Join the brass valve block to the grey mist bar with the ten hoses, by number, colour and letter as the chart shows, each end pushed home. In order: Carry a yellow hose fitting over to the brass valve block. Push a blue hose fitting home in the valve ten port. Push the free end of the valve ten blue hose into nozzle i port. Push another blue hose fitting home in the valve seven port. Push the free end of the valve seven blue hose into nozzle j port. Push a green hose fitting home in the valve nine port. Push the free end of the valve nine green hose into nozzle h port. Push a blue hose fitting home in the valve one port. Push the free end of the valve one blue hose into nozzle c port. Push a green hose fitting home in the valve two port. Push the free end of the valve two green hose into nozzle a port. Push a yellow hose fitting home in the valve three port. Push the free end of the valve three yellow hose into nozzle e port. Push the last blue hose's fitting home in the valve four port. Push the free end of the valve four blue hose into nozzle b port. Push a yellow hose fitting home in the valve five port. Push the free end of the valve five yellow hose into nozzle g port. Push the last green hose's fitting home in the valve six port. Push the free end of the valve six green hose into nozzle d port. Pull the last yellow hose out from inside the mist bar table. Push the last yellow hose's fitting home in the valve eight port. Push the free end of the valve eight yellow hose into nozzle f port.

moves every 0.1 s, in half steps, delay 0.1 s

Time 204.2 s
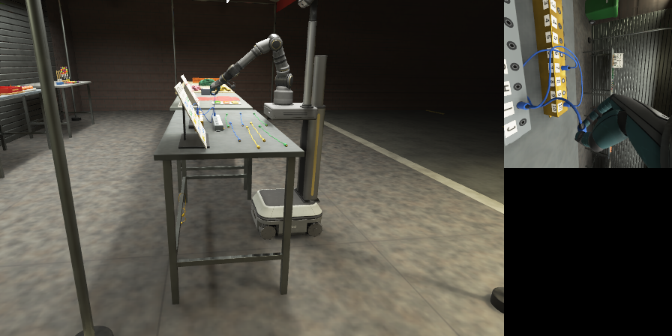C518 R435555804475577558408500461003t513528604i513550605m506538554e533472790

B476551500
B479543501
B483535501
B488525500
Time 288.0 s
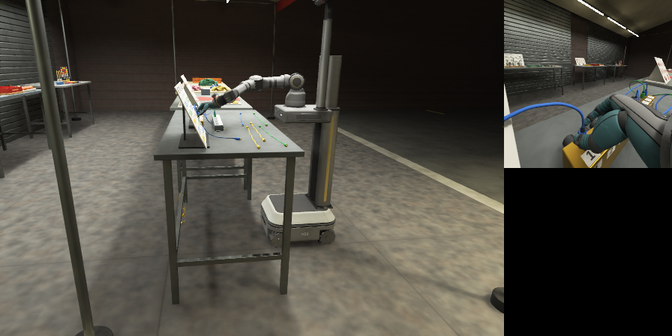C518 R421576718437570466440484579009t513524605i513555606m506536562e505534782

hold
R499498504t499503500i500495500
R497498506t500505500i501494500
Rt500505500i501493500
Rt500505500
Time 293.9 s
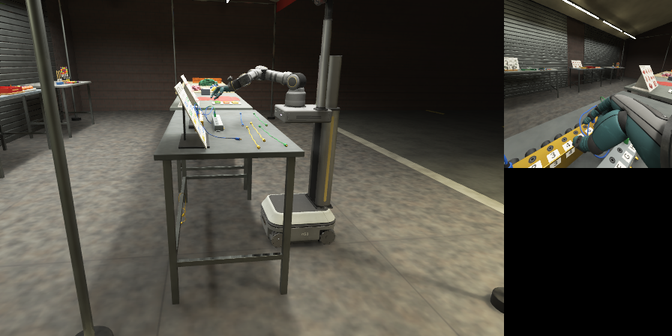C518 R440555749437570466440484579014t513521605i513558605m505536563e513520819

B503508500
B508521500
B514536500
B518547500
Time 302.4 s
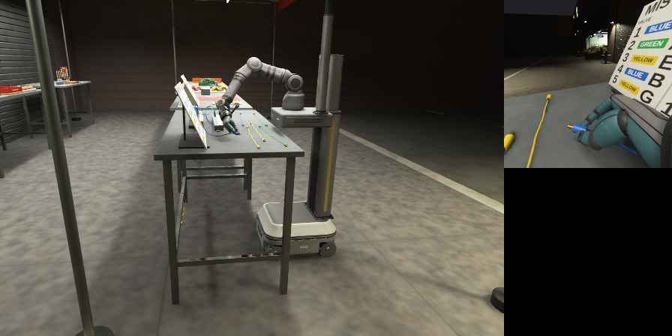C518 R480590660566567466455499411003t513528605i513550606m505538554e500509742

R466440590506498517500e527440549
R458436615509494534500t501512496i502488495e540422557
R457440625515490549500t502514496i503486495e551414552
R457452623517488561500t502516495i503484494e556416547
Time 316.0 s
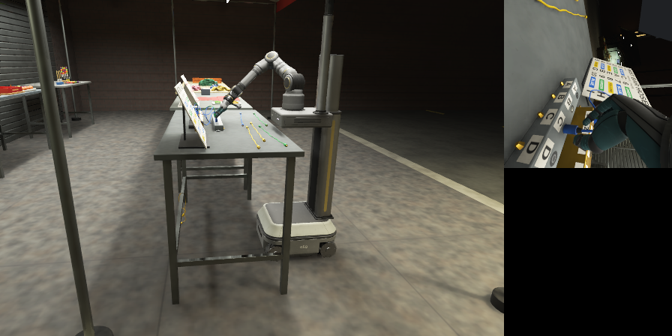C518 R445582742440579493491485402010t513523605i513556606m506536562e530499795

hold
R500498500t500498500i500502500
hold
R500496500
hold
R500494500
R504492501
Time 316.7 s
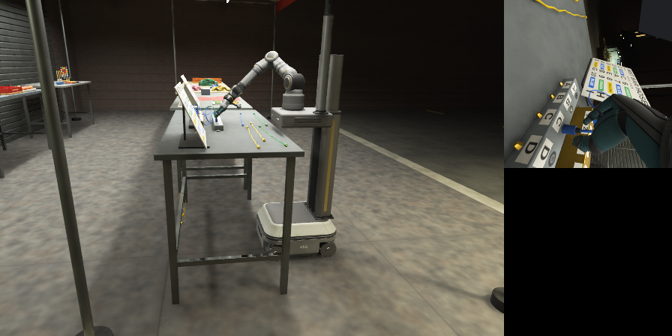C518 R445582742439579493491485402013t512521605i513557606m506536562e531498794

R508486501
R518474501500498498500
R530440500507492495500
R542408500514482488500e538392421
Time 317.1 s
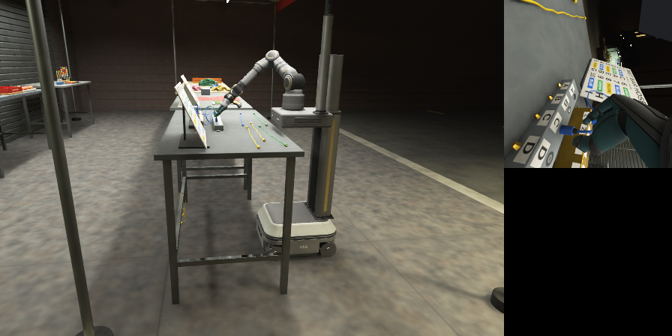C518 R446581742439579493491485402013t512521605i513557606m506536562e532496794

R543396498525470482500
R539404498532460474500
R537422495539454471500
R537442493541452470500e494446392
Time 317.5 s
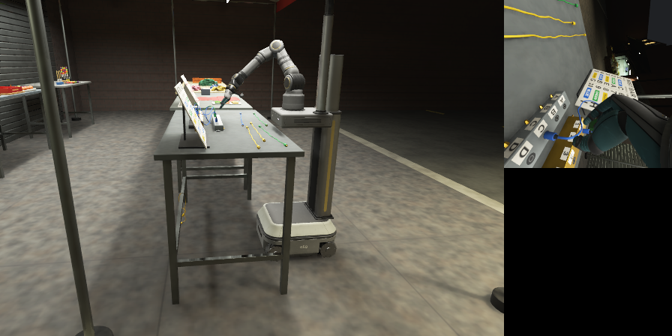C518 R453567742446584494503495400013t513521605i513557606m506536562e537480781

R537476493543452468500e479470410
R538510491543452468500e464488428
R540532492543452468500e458500441
R546542493543452468500e457504435
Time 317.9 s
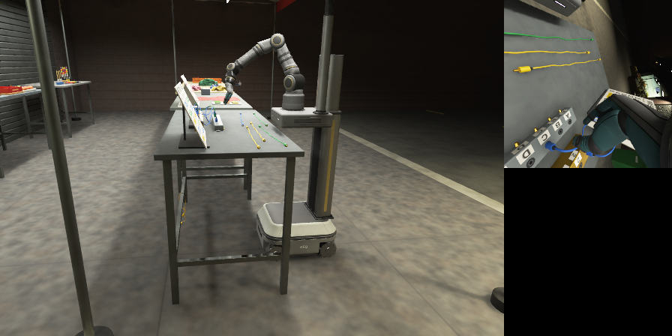C518 R458561742458591500525511404013t513521605i513557606m506536562e535474766

R552540494543452468500e464502416
R557536494543450470500e469500394
R559530495543450470500e477502381
R563526495543450470500e486506375
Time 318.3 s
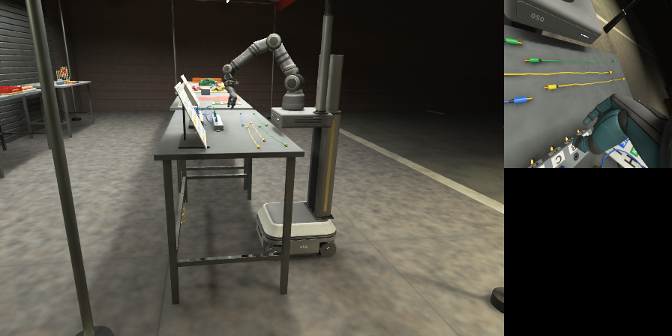C518 R466567741472595512551525418013t513521605i513557606m506536562e529474755

R563522495543450470500e493512372
R565520496543452470500e501520369
R565518496543452470500e510528366
R565518496543452470500e518536365
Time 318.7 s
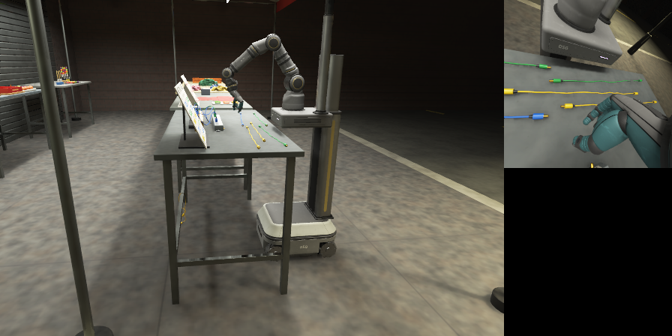C518 R477572741483594529577531444013t513521605i513557606m506536562e527476736

R565518496543450470500e526544366
R567518498543450470500e536550370
R567520498543450470500e545558375
R569520498543450470500e554564383
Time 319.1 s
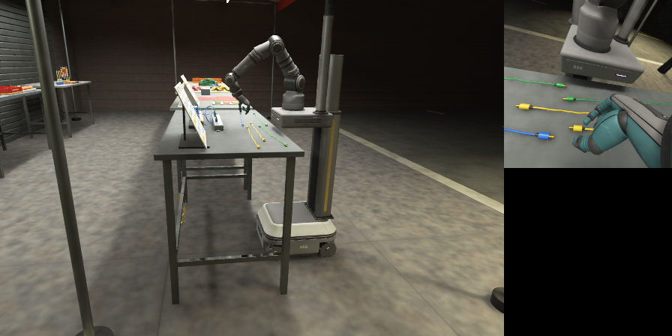C518 R487575741487589544591528469013t513521605i513557606m506536562e531481716

R569522496543452470500e561570390
R573526497543452470500e572576396
R583536498543452470500e586588400
R593544500539454471500e605596407
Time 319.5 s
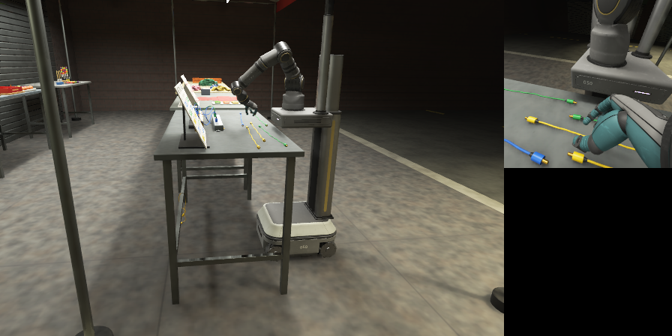C518 R499578741486578561599515504013t513521605i513557606m506536562e539491699

R587548503530466478500e598592426
R570546502518478487500e583578448
R546540503e551558469
R528532502e533542481
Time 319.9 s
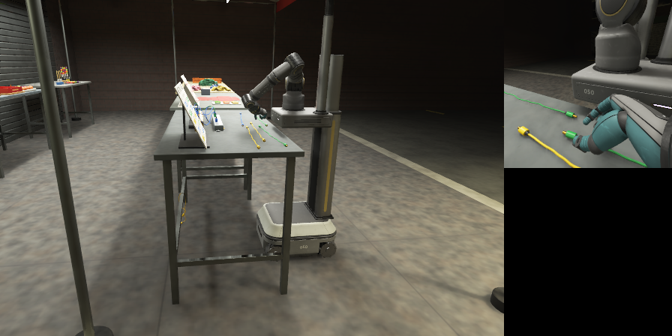C518 R512585741481568571597500525013t513521605i513557606m506536562e554505686

R514520502
hold
hold
hold
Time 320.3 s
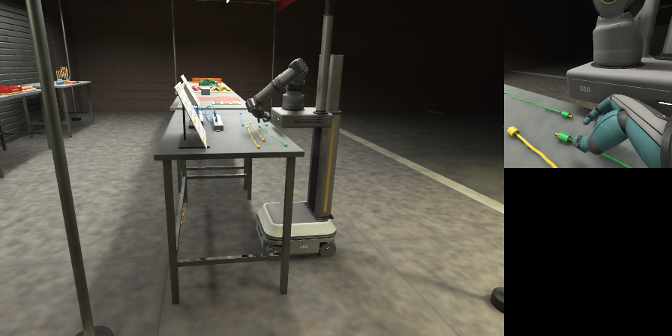C518 R515589741481567572596499527013t513521605i513557606m506536562e558510684

hold
hold
hold
hold
R497498504
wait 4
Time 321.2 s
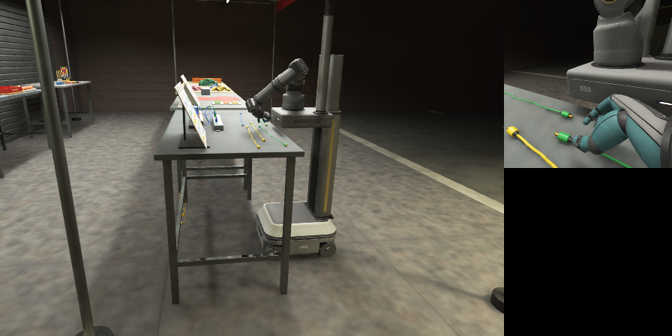C518 R515589741481567572596499527013t513521605i513557606m506536562e558510684

R496508514500502500500e499520494
R492516525500504502500e493534491
R488524539498506502500e481540491
R487530545498506502500
R488532543498506502500
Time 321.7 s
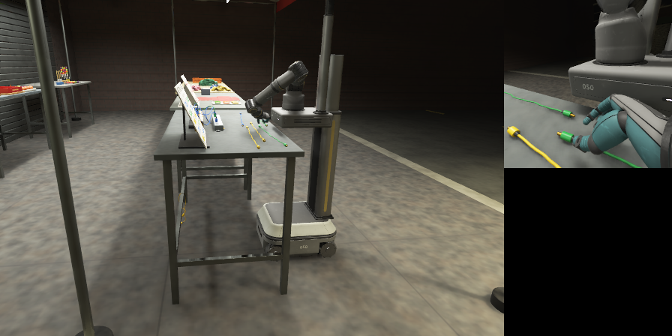C518 R515591744482567572597499526013t513521605i513557606m506536562e557514683

R491534533
R492530523
R496524514
R499516508
